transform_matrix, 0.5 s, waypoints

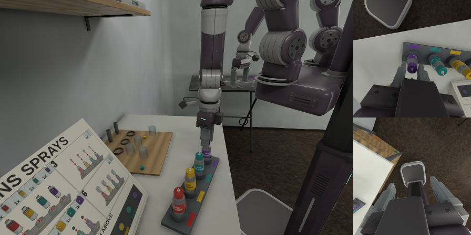R 349 -28 1019, 0 0 -100, 0 -100 0, 94. L 144 423 925, 0 0 -100, -43 90 0, 32. Base. Camera -230 824 1284, 73 -53 -44, -60 -80 -3
right matrix: 1.000 0.000 -0.002 0.349 0.000 -1.000 -0.002 -0.028 -0.002 0.002 -1.000 1.019; gripper: 0.094
left matrix: -0.904 -0.428 0.002 0.144 -0.428 0.904 0.005 0.423 -0.004 0.003 -1.000 0.925; gripper: 0.032
base: 0.000 0.000 0.000

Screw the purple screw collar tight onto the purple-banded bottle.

right matrix: 1.000 0.000 -0.001 0.349 0.000 -1.000 -0.001 -0.028 -0.001 0.001 -1.000 1.019
left matrix: -0.569 -0.823 0.001 0.144 -0.823 0.569 0.004 0.422 -0.004 0.002 -1.000 0.925; gripper: 0.018
base: 0.000 0.000 -0.001
